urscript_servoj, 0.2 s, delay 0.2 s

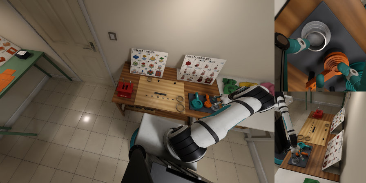R joints 43 70 61 0 49 -132, 558 -462 100, 0 0 -100, 1 100 0, 70, tips 0 -43 145, 112 -37 129, 25 35 145, -25 35 145, -110 -36 131. Torso joints 886. Base. Camera 4 203 964, 45 15 -88, 31 -95 0
servoj([0.7469, 1.2186, 1.0654, -0.0009, 0.8520, -2.3087])
rq_move(142)
set_thumb([0.000, -0.043, 0.145])
set_index([0.112, -0.037, 0.129])
set_middle([0.025, 0.035, 0.145])
set_ring([-0.025, 0.035, 0.145])
set_little([-0.110, -0.036, 0.131])
set_torso([0.886])
set_base([0.000, 0.000, 0.0000])

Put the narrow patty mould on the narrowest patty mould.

servoj([0.6169, 1.0748, 1.3187, -0.0016, 0.7516, -2.0956])
set_thumb([0.000, -0.042, 0.145])
set_index([0.113, -0.037, 0.128])
set_little([-0.114, -0.037, 0.128])
set_base([0.000, 0.000, -0.0001])
